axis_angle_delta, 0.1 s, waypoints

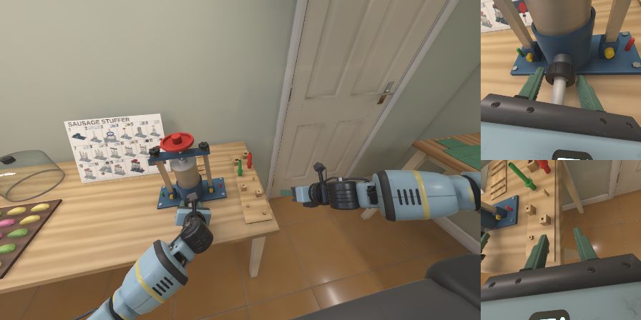R 525 -283 873, 67 28 -69, 14 -96 -26, 44. L 587 98 815, 87 19 -46, 0 -92 -38, 56. Base. Head -12 40. Camera 177 -17 1364, 75 -16 -64, -21 -98 0

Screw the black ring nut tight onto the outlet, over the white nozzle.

right position: 0.1 0.1 0.0; rotation: 0.33 0.24 -0.91 0.3
left position: 0.0 0.1 -0.1; rotation: -1.00 0.00 -0.02 21.5
base: 0.0 0.0 0.0
head: -0.8 -0.6
